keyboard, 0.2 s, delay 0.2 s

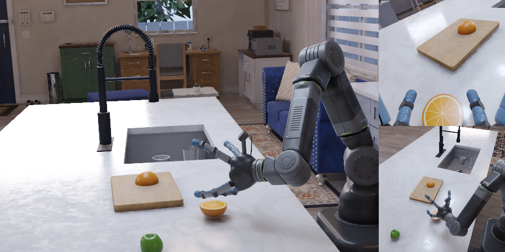R 37 461 1549, -83 18 53, 41 84 36, 150, tips 0 -116 126, 115 0 128, 0 72 147, -73 0 147. Camera 576, -1 21 98, 100 4 0

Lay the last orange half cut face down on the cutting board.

> d6 f6 s10 i7 q3 j2 x1
